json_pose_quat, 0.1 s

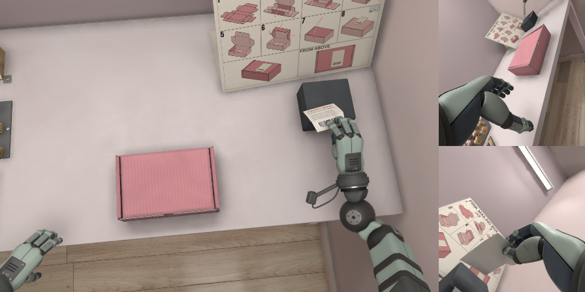R 708 -385 979, 89 1 -46, 46 1 89, 0, tips 13 35 103, 22 41 104, 5 44 105, -10 42 101. L 485 254 930, 12 -7 -99, -84 53 -14, 70, tips 12 2 104, 18 -80 105, 3 -81 105, -11 -81 102. Base. Camera 465 -103 1785, 26 -3 -97, -9 -100 1
{"right": {"position": [0.708, -0.385, 0.979], "rotation": [0.363, 0.600, 0.609, 0.370], "gripper": 0.000, "thumb": [0.013, 0.035, 0.103], "index": [0.022, 0.041, 0.104], "middle": [0.005, 0.044, 0.105], "ring": [-0.010, 0.042, 0.101]}, "left": {"position": [0.485, 0.254, 0.930], "rotation": [0.034, -0.483, 0.873, -0.061], "gripper": 0.070, "thumb": [0.012, 0.002, 0.104], "index": [0.018, -0.080, 0.105], "middle": [0.003, -0.081, 0.105], "ring": [-0.011, -0.081, 0.102]}, "base": [0.000, 0.000, 0.000]}

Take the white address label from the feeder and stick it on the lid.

{"right": {"position": [0.698, -0.341, 0.980], "rotation": [0.365, 0.599, 0.611, 0.367], "thumb": [0.015, 0.053, 0.096], "index": [0.017, 0.031, 0.099], "middle": [0.004, 0.036, 0.100]}, "left": {"ring": [-0.011, -0.082, 0.102]}}
